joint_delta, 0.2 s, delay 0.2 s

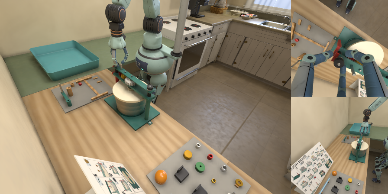R joints -20 14 116 -3 45 -70, 393 142 248, 1 0 -100, -2 100 0, 42, tips 0 -27 147, 23 12 147, -22 25 148. Torso joints 306. Base. Camera 828 817 661, -55 -53 -64, -74 67 7

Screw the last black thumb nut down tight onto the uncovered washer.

R496521471499510192492t500502500i499501500m501486498 B500500500
